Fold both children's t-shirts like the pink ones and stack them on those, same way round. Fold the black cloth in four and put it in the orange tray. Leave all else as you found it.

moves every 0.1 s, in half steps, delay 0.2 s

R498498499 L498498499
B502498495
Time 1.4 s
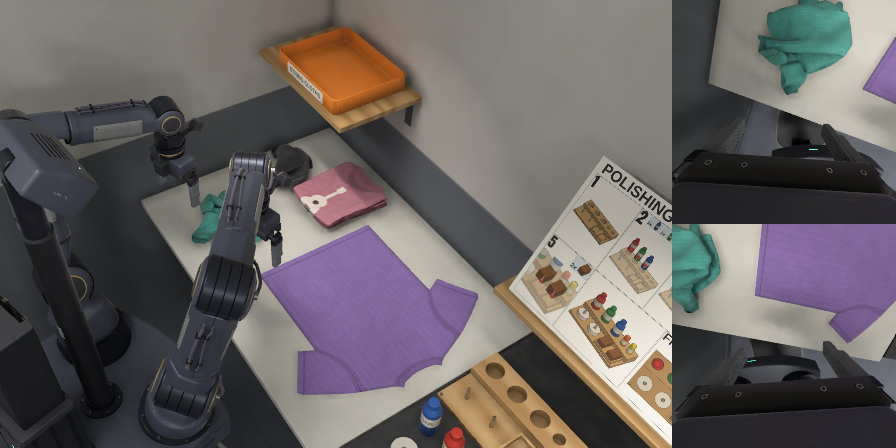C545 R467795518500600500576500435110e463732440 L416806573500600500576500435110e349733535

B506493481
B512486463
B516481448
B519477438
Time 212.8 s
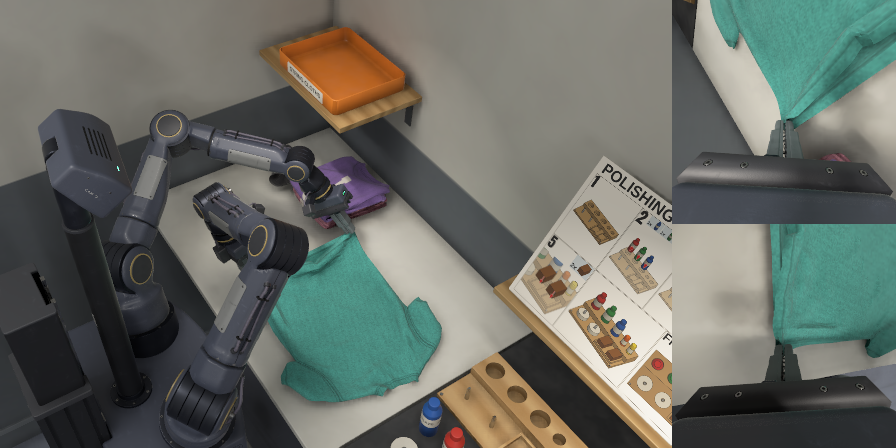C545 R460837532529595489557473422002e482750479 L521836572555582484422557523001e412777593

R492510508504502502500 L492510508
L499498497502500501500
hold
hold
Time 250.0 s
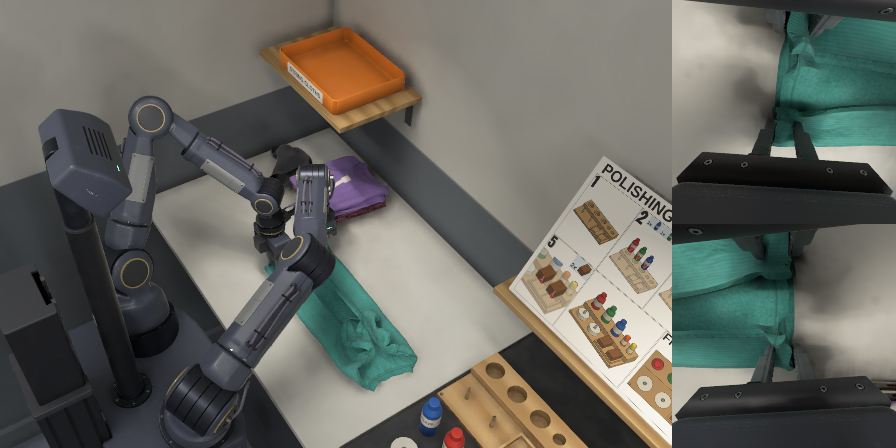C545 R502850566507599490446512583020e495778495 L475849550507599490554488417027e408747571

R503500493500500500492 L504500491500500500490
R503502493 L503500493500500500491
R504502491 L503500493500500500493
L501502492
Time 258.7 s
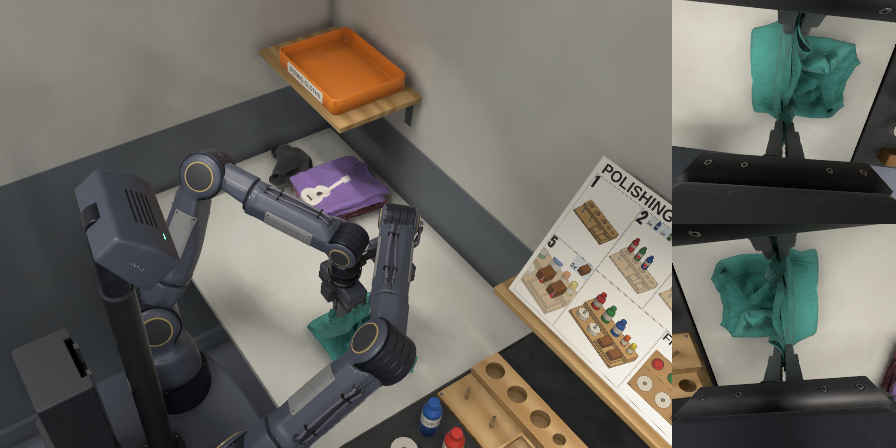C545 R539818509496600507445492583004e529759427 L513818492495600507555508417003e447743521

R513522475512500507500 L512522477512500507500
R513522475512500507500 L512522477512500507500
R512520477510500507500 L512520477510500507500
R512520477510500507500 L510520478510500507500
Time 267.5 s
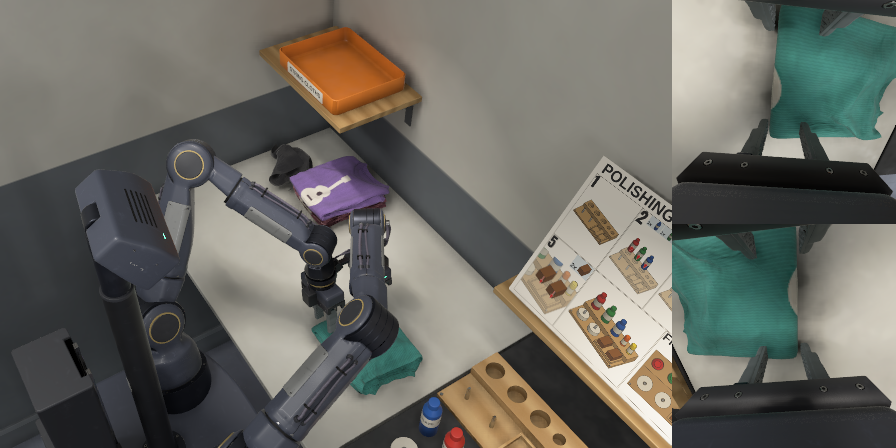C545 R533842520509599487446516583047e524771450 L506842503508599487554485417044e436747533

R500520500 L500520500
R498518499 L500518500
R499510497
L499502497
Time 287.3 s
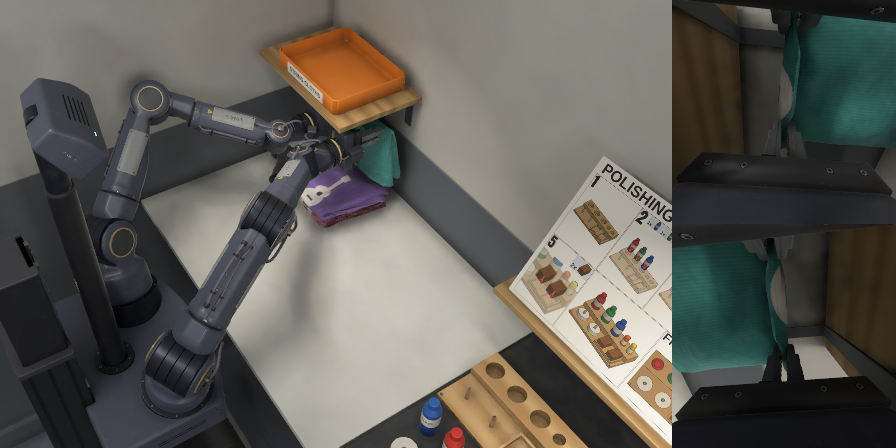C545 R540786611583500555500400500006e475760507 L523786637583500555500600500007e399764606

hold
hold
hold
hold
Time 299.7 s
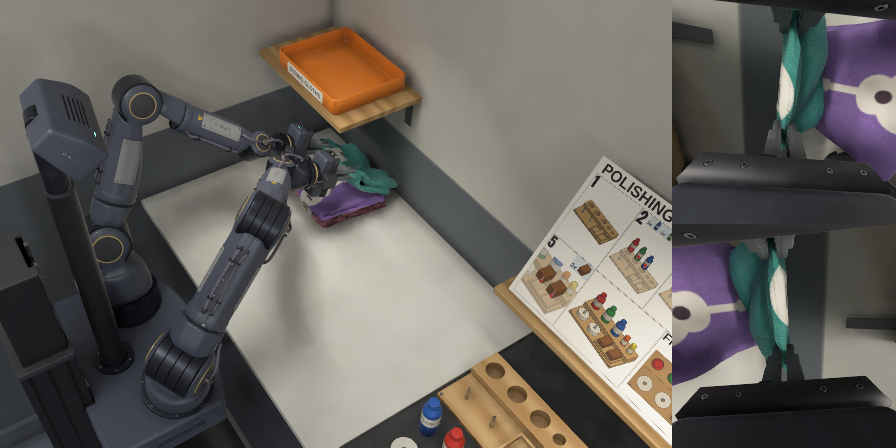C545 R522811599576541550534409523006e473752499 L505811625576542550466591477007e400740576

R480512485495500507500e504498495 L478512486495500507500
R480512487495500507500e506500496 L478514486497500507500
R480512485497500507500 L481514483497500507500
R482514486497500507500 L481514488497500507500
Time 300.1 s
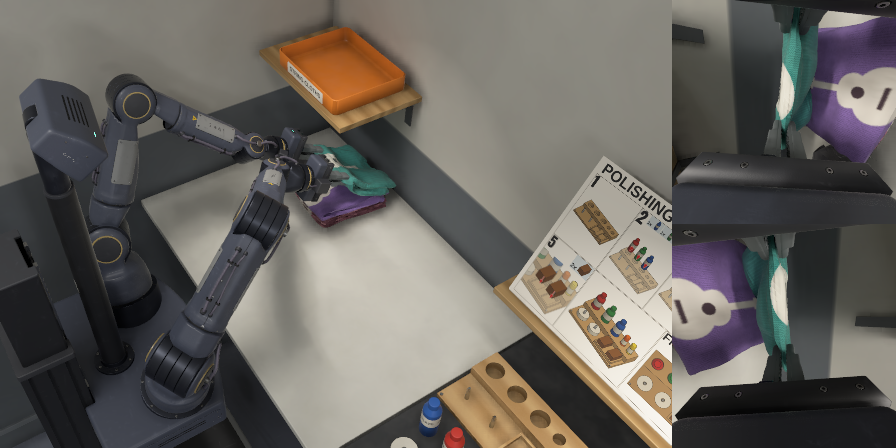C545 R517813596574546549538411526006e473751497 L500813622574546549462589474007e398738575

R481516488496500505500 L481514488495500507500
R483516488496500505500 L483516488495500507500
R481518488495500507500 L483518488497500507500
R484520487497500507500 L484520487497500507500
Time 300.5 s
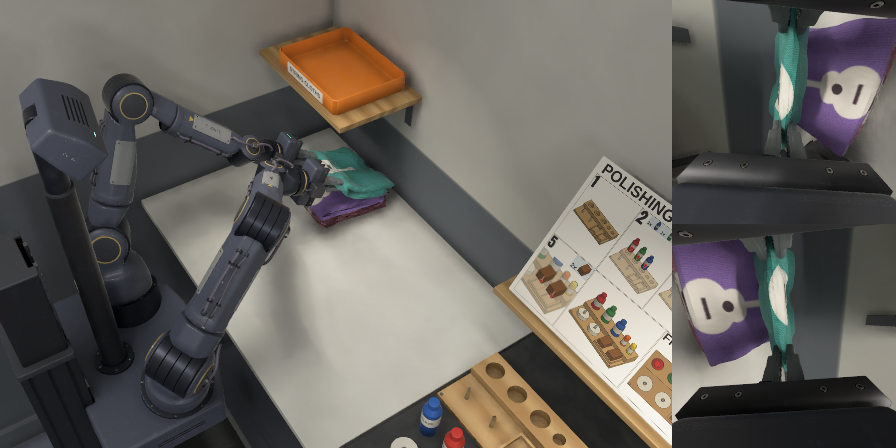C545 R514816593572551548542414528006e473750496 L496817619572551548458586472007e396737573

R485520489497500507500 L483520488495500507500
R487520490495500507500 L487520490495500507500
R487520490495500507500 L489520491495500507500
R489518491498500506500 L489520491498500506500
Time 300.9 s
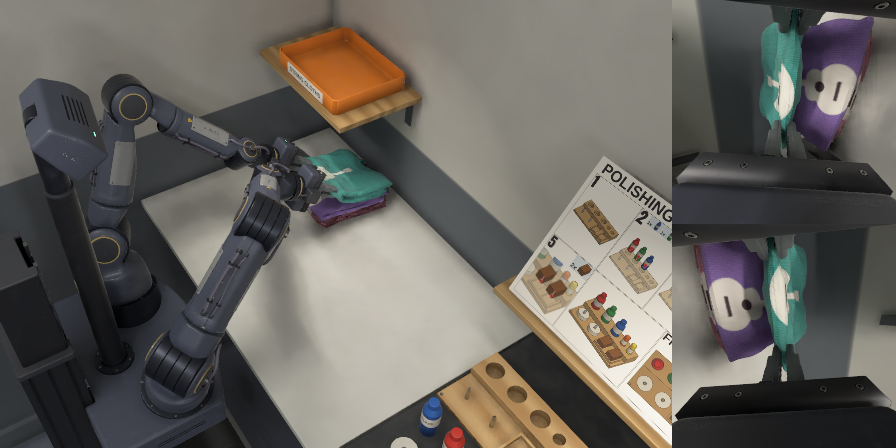C545 R510821591569555546546417530006e473750496 L493821617569555546454583470007e396736572

R492516492498500506500 L490518493498500506500
R493516495496500505500 L492516494498500506500
R493516495496500505500 L495514496
R495512496498500504500 L495514496497500503500e510502498
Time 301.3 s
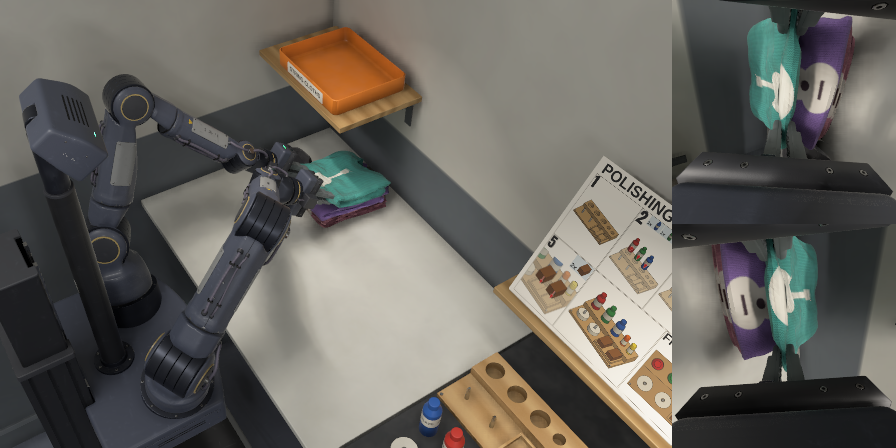C545 R508825590567559545549419532006e474751496 L491825616567559545451581467007e397737571

R497506497 Le509500495
hold
hold
hold
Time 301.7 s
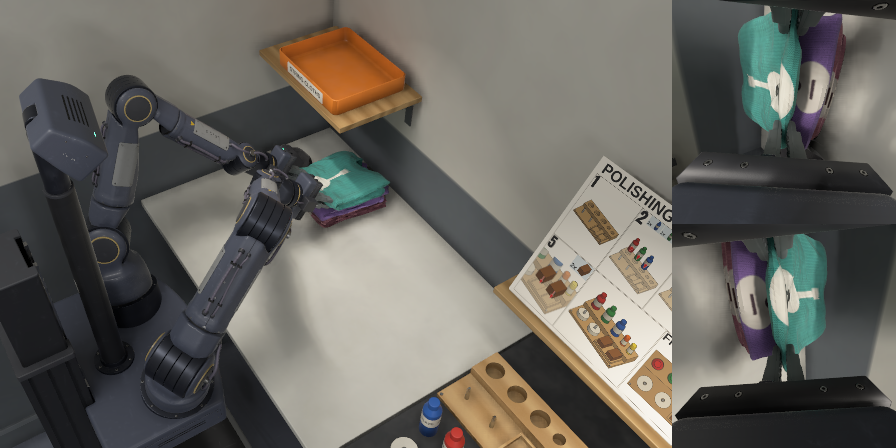C545 R507828589566561544551421534006e474751497 L490828615566561543449579466007e399737571

hold
hold
hold
hold
hold
R499500497
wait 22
R497502497 L497504497
R495506496 L495508496
R495508496 L495510496
R497506497500500500505 L495506496
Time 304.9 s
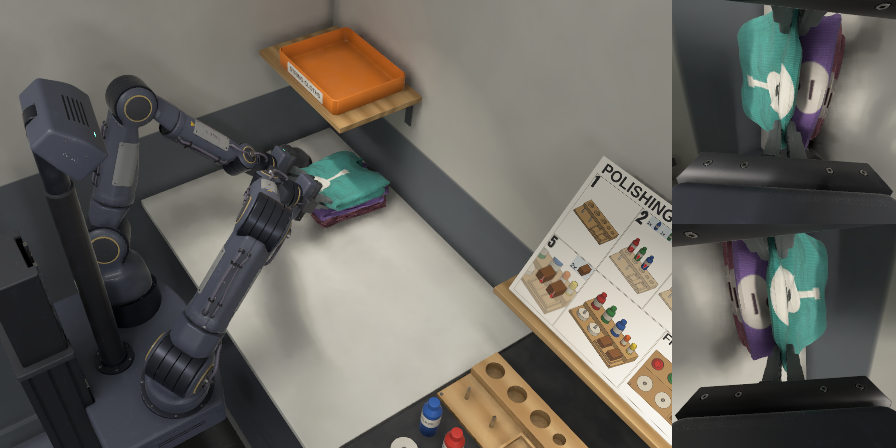C545 R507829589566561544551421534006e474751497 L490829615566561544449579466007e399737571

hold
R496500498500500500513 L499498497500500500512
L499498497
R499498497
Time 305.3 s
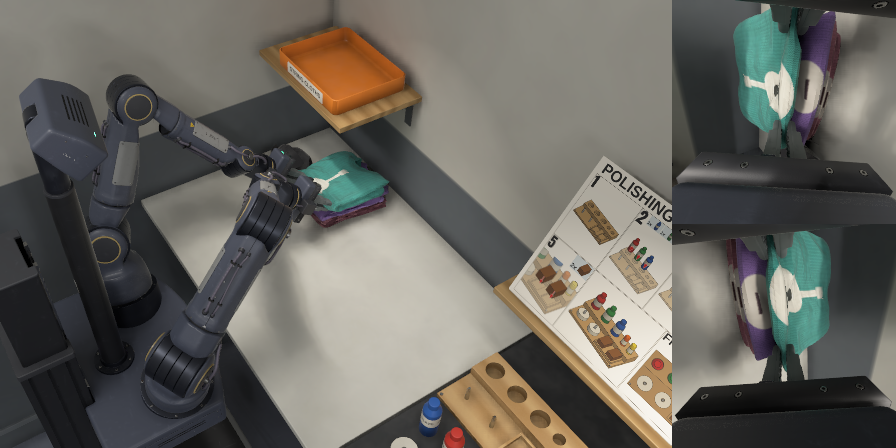C545 R507830589566561544551421534008e474752497 L490830615566561544449579466007e399737573

hold
hold
hold
hold
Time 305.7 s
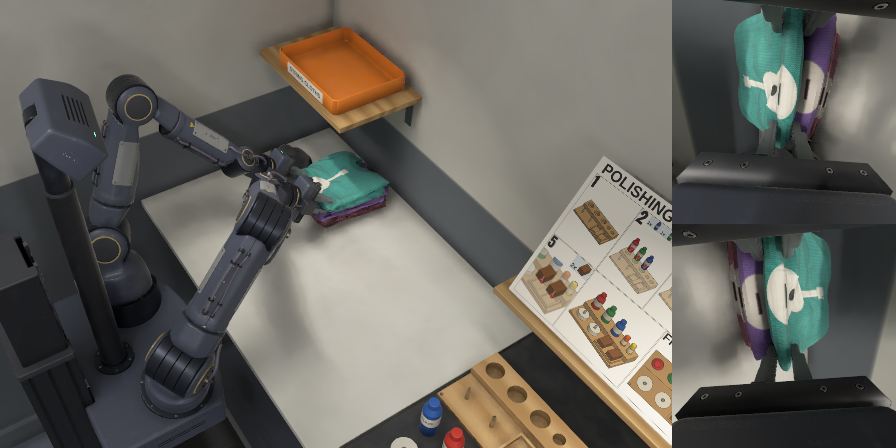C545 R507830589566561544551421534019e474752497 L489830615566561543449579466019e399737573

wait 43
R499498497500500500507 L499498497500500500507
hold
hold
R498496499
hold
hold
hold
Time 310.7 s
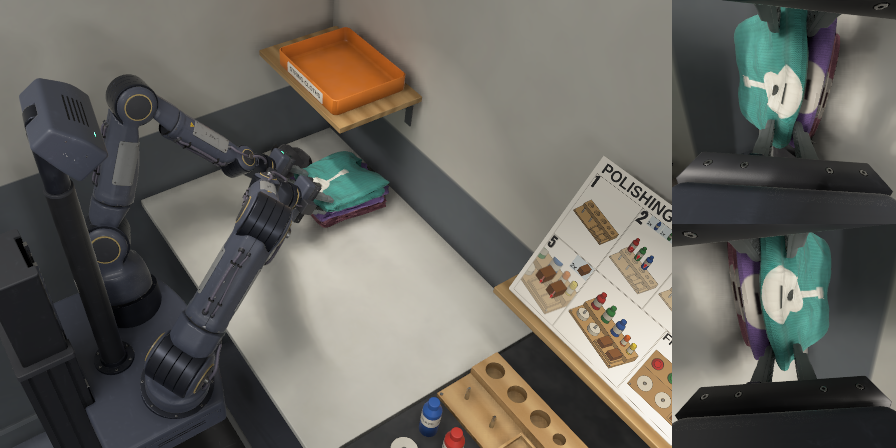C545 R506830589566561544551421534026e474752497 L489830615566562543449579466026e399737573

hold
R499500497
hold
R499498497 L499496497
R495494496 L495494496
R491492492 L490492493503500499500
R483488488501500498500 L483488488
R479484484502500496500 L479484484502500496500
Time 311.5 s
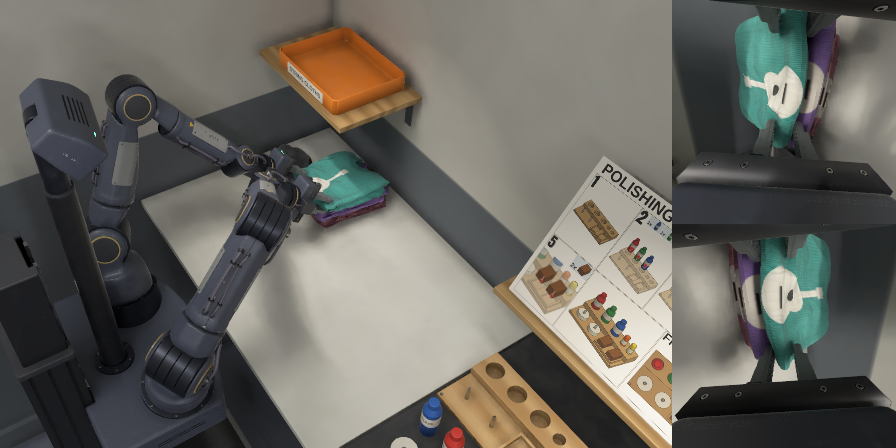C545 R506829589566561544551421534026e474751497 L489829614566561543449579466026e398737572

R475482483503500497500 L475480483
R474480480 L473480482501500498500
R473478482501500498500 L474480480503500499500
R475480483 L476480481
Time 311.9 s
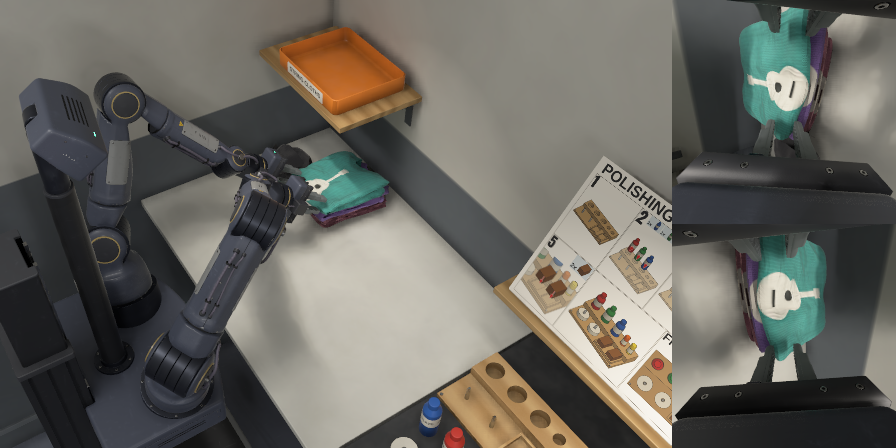C545 R501826586567560545550420533026e472749495 L484826612567560544450580467026e393735571

R477480483 L477480483
R479480484 L478480486
R479478484499500502500 L478480486497500501500
R479480482498500504503 L478478486497500503503
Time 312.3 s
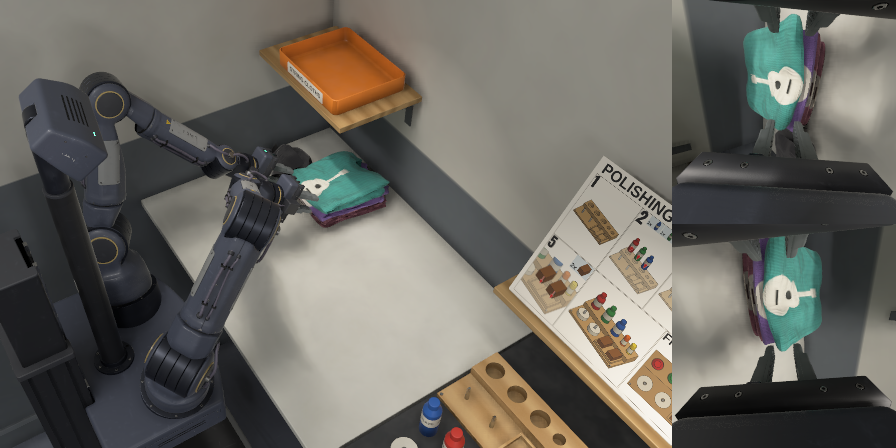C545 R496822582567559545549419533026e469745492 L479822608567559545451581468026e386733569

R482476481498500504500 L478476486498500504500
R482476481496500505500 L477476488498500506504
R482476481496500505500 L477474488498500506500
R481478483498500506500 L481476489496500505500
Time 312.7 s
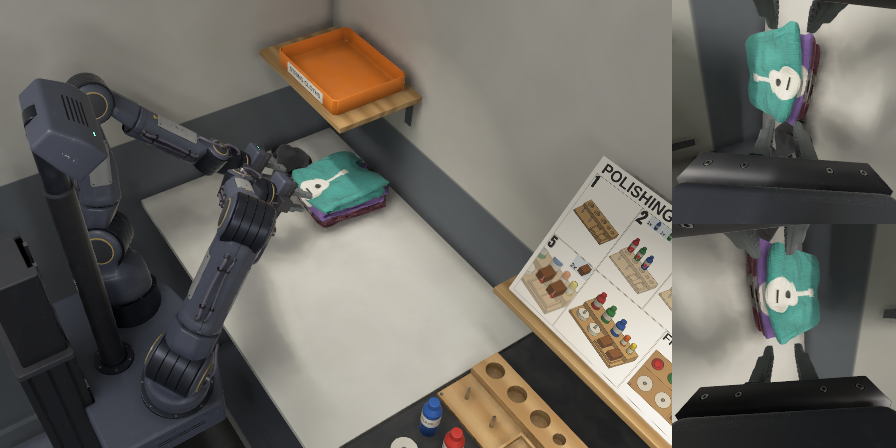C545 R492817579566561544551421534029e468742487 L475818606566561544449579466026e379732565

R488484488498502504500 L486486492
L493494495499500502500
hold
hold
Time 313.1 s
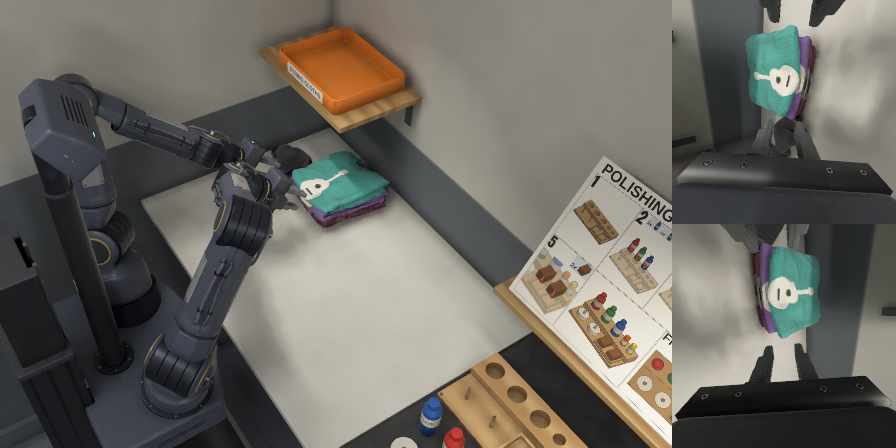C545 R489814576564564542554423535029e466740483 L471814604564564542447577465030e371732564

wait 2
R500498480498500506500 L497500503492490499500
R503498464493500510500 L494502508486478498500
R504498456493500512500 L494502508482474496500e515498491
R504500456493498512500 L494502508482472496500e515498491
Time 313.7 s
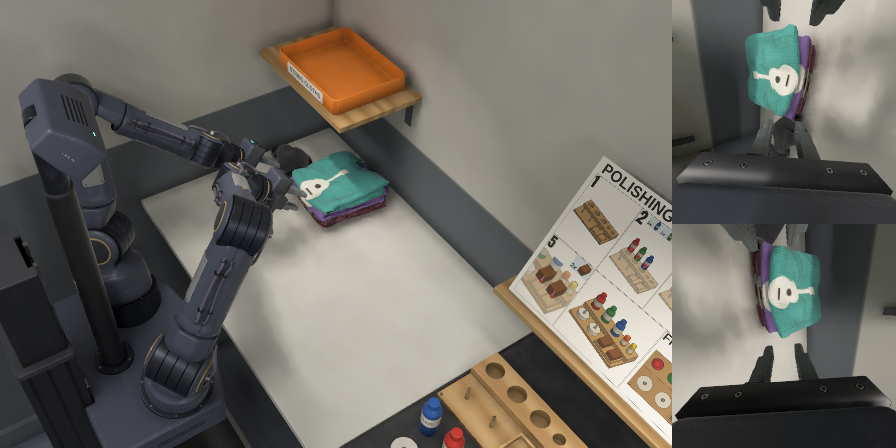C545 R489814575563565542555424536029e467740482 L471814604563565543448576461030e371732564

R502500455493498512500 L493502510482472496500
R504498456491500511500 L493504510482472496503
R503498458491502511500 L493502510482474496500
R503498458493500512500 L493502510482474496500
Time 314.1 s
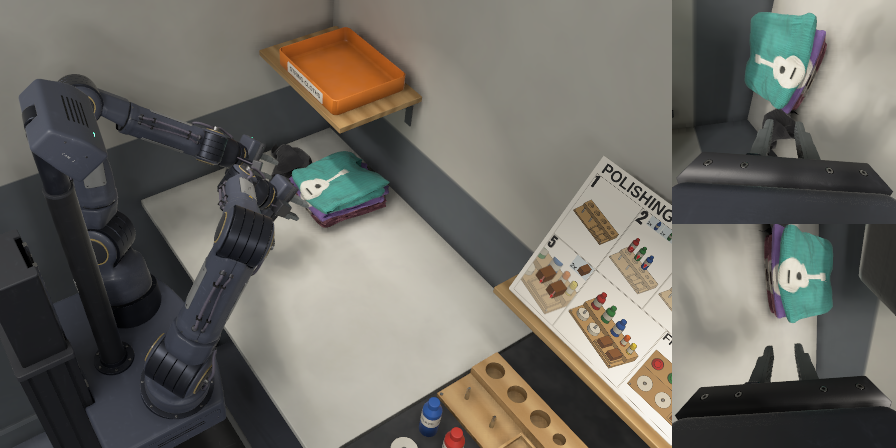C545 R490814566557573538561431540029e468738473 L470815607556569546459571442030e374731563

R501500457493500510500 L492502509484472497500
R504500456493500510503 L492504509484472497500
R504500456493500512500 L493502510482472496500
R503498458493500512500 L493502510482474496500
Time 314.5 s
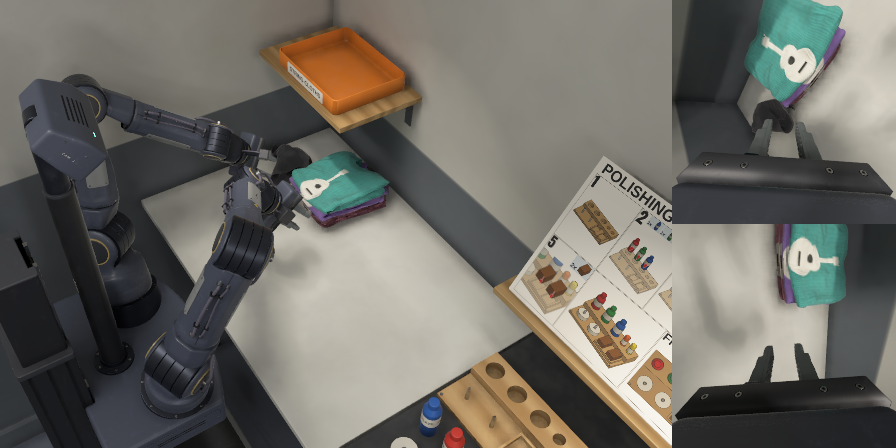C545 R491814557551579534566439544029e468737466 L469816609548574547474563427033e376731563

R501498457491500511500 L493502510482474496500
R502498455491500511500 L493504510482472496500
R504500456493500512500 L493502510482472496500
R503500458493500512500 L492502509482474496500
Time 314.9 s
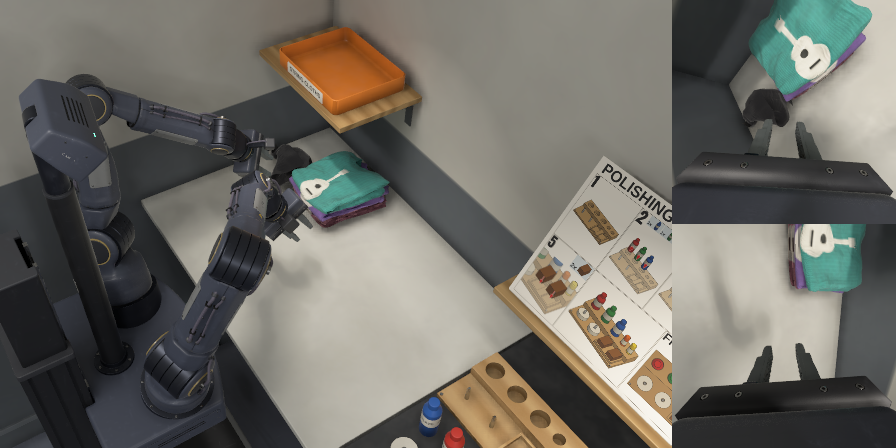C545 R492814548544585529571447547032e467736458 L467817612541579545492553415033e379731563

R502498460493500512500 L492502509483474495500
R501498457491500511500 L493504512483472495500
R504498456492500509500 L493504510482472496500
R503500458493502512500 L493502510482474496500
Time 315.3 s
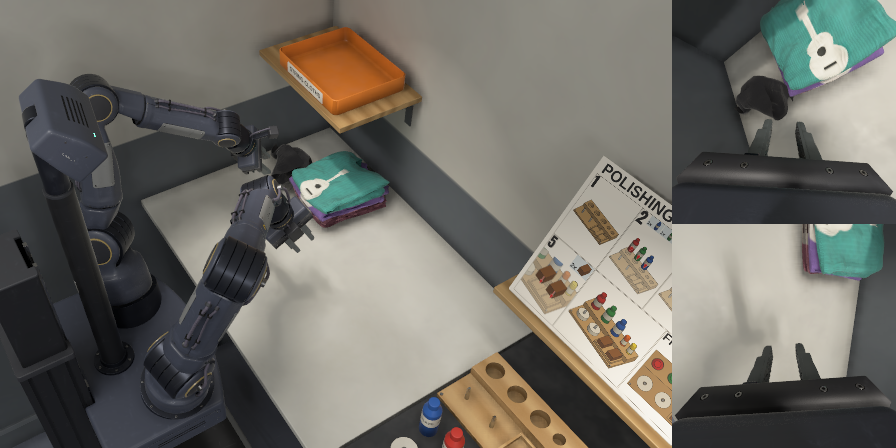C545 R493814540536590524575457550032e466735451 L466818614535584542511541409033e381732564

R503500458493502512500 L493502510484474497500
R503500458493500512500 L493502510484474497503
R501498457493500512500 L492502509482474496500
R501498457492500509500 L492502509482474496500
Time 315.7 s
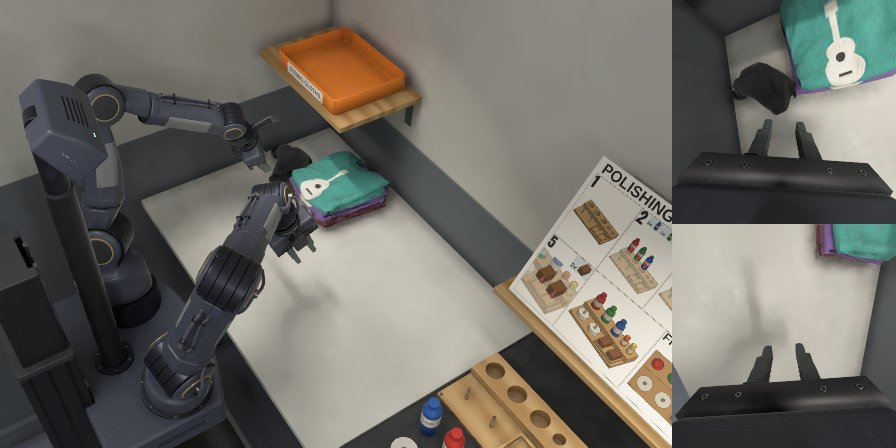C545 R494814531528594519579466552032e463735446 L465819617529588537530528409033e385732565

R503498458492500509500 L493502512482472496500
R504500460493500510500 L493502510484474497500
R502498475495500507500 L495502507490484498500
R498498490
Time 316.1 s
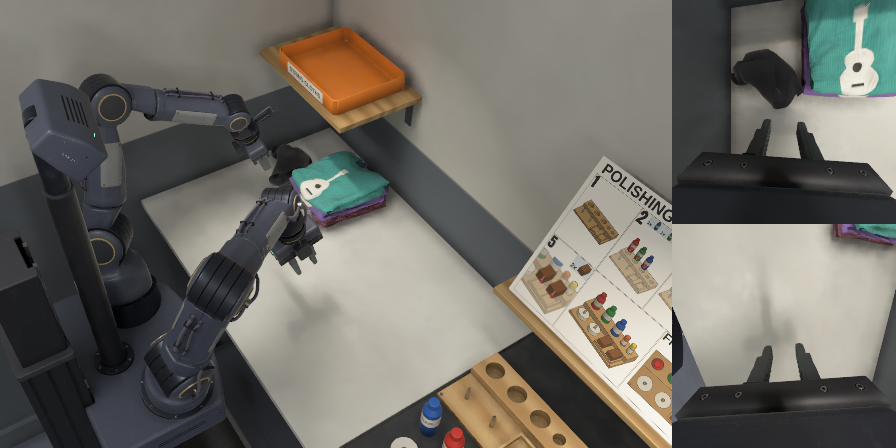C545 R494814522521597514581475553032e461734442 L464819619524592530549515414036e387733566

hold
R498500499500500500500
L501498498498498499500
L506498502494484499500
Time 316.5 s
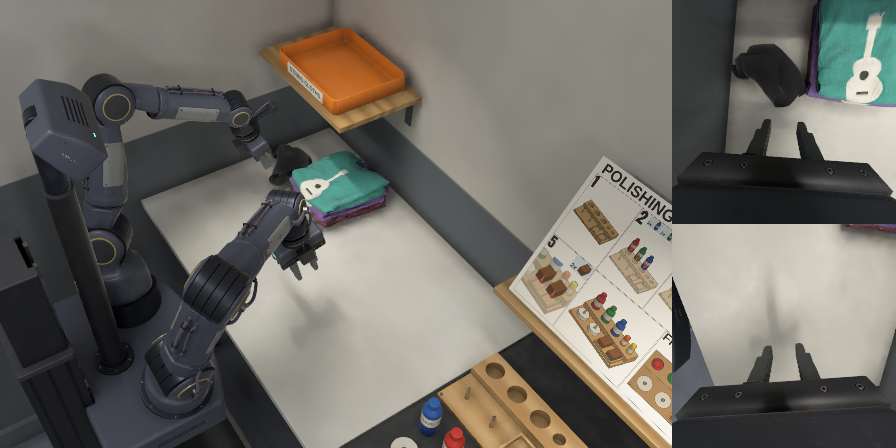C545 R495814519518598512581479554032e460734441 L463820620523593527555511417036e388733567

L514500508490470498500
L518502508487464499500
L518502508486462498503
L517502507486462498500
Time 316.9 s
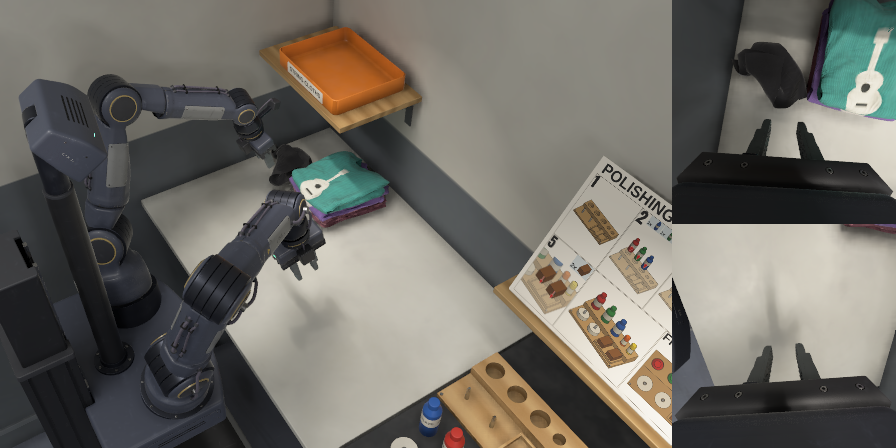C545 R495814519518598512582479554032e460734441 L465820621520595526566506425036e392734567

L516504509486462496500
L517506507486460496500
L515506506486462498500
L515508506486462498500
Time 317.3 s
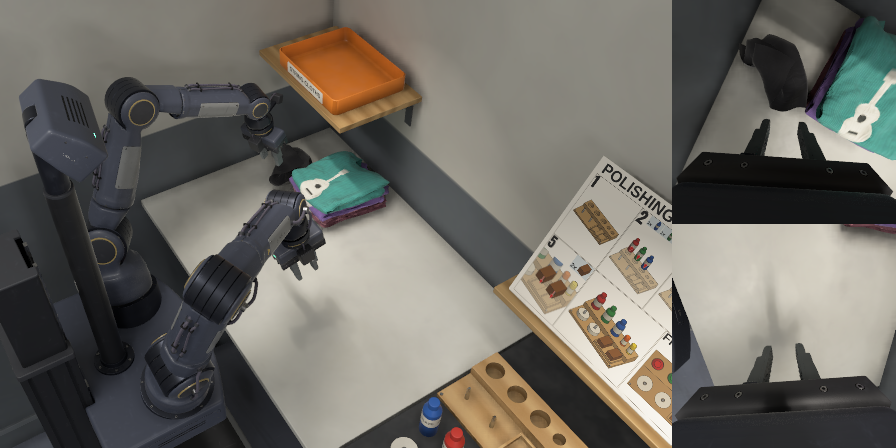C545 R495814519518598512581479554032e460734441 L469821623515597520585498447039e400736568

L515508506487464499500
L513510506487462499500
L513510506486462496503
L511512505486462496500
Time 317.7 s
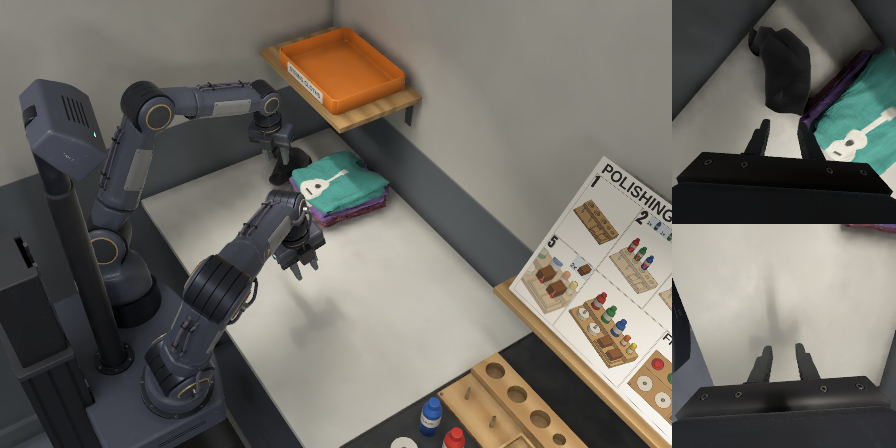C545 R495814519518598512581479554032e460734441 L473823625511598514596493473039e408739569

L511512505486464498500
L511512505486462498500
L511512505486462498500
L509512504486462496500
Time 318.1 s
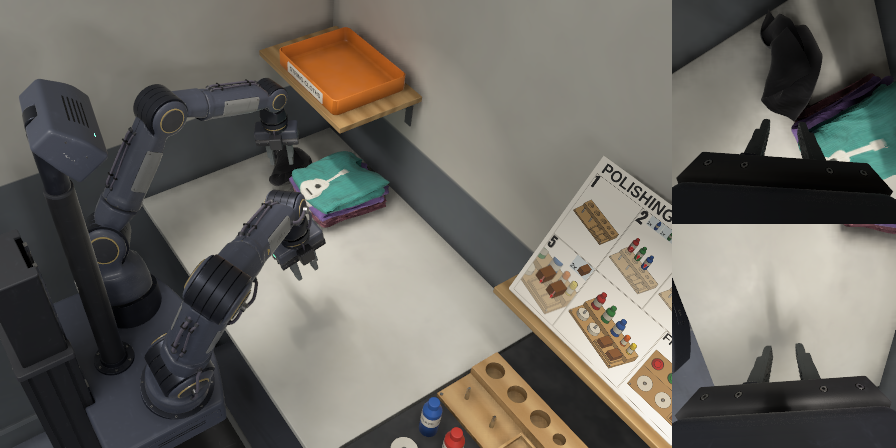C545 R495814519518598512581479554032e460734441 L476826626510599506599490501042e414743571

L508514501488464497500
L508514501487462499500
L508516501486462498500
L507514503486462496503
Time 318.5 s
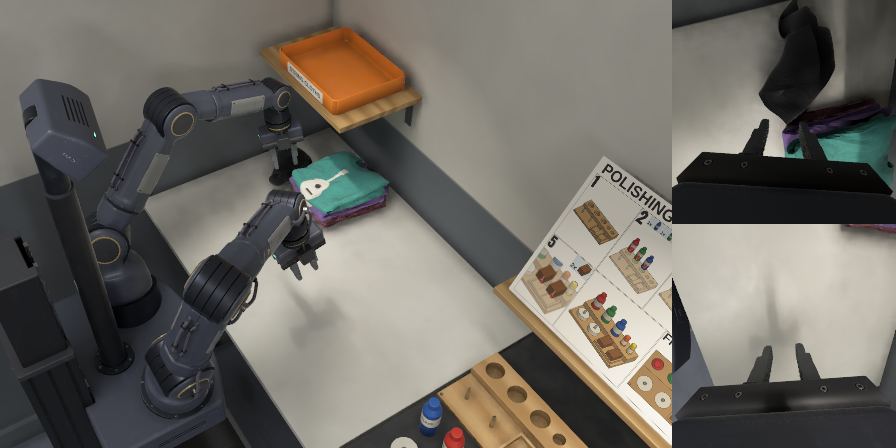C545 R495814519518598512581479554032e460734441 L478829627511599499595490530042e418747574

L506514501488466497500
L506516501492478499500
L506520501
L506522501
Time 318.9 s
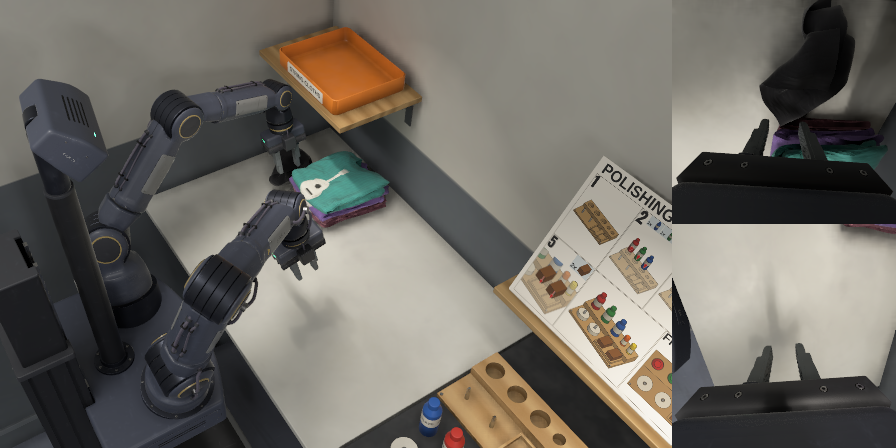C545 R495814519518598512581479554032e460734441 L480832627513599493583493555045e421750576

L504524502
L504528502
L503526499
L501516498
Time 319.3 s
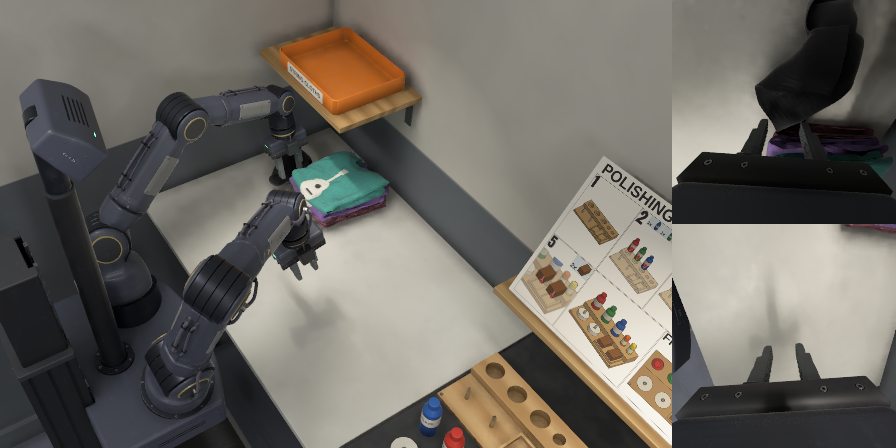C545 R495814519518598512581479554032e460734441 L481838628513599493583493556045e423752578

hold
hold
hold
L499506497
L499516497
